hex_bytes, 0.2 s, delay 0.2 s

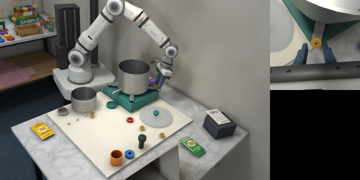R 202 763 1240, -19 98 -5, -28 0 96, 34. Base. Camera 872, 5 55 84, 100 -9 0

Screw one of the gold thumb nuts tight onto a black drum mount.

8E4830838800800800C5D800800800
